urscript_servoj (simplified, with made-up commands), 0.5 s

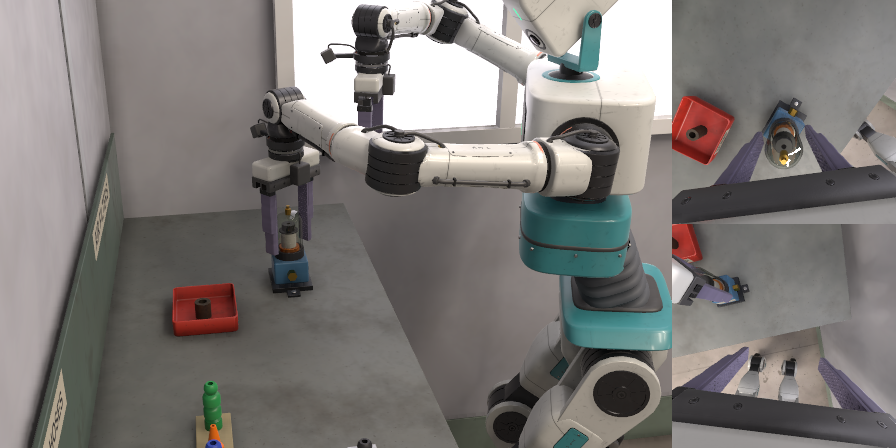R joints 114 17 -92 88 -67 96 -109, 439 -40 199, 0 0 -100, 0 -100 0, 128. L joints 95 26 -89 71 -86 95 -165, 560 159 86, 0 0 -100, -51 -86 0, 76. Torso joints 328. Camera 176 1584 748, 19 -90 -39, -98 -20 -1
right: servoj([1.9972, 0.3049, -1.6005, 1.5291, -1.1673, 1.6835, -1.9007])
right: rq_move(0)
left: servoj([1.6642, 0.4502, -1.5553, 1.2418, -1.5092, 1.6515, -2.8825])
left: rq_move(103)
set_torso([0.328])

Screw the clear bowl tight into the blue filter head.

left: servoj([1.7821, 0.4186, -1.5104, 1.1656, -1.4482, 1.7794, -2.6611])
